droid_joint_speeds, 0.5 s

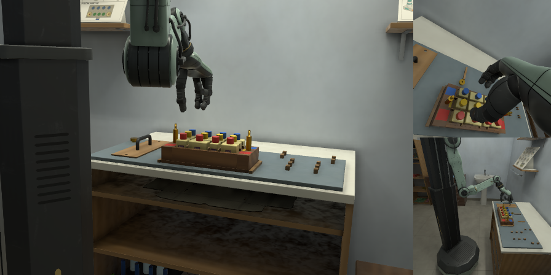R joints -55 3 110 -21 -82 32, 417 375 187, 1 -1 -100, 94 34 1, 65, tips 19 15 149, 30 99 150, 8 100 150, -13 48 80. Torso joints 808. Base. Camera -251 -663 327, 56 80 -19, 82 -57 3

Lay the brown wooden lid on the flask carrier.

[0.08, 0.17, -0.18, 0.72, 0.19, -1.13, 0.72, 0.000, 0.021, 0.000, 0.000, -0.023, 0.000, 0.000, -0.027, 0.000, 0.000, 0.000, 0.000, 0.000, 0.000, 0.000, 0.000]
